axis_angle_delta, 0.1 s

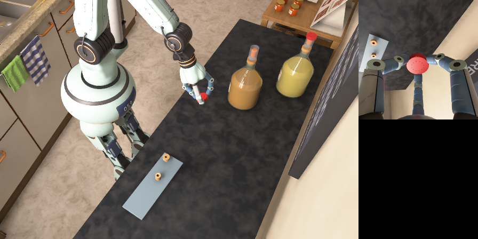R 445 9 1084, 39 -1 -92, 92 -5 39, 39, tips 0 -29 146, 23 14 145, -24 14 146. Base. Camera 705 -703 1945, -27 54 -80, 90 44 0

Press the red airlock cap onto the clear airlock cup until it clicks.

position: 1.4 5.2 1.4; rotation: 0.81 0.56 0.17 3.1; gripper: 2.5; thumb: 0.0 0.7 -0.2; index: -0.8 -0.4 -0.3; middle: 0.9 -0.6 -0.3
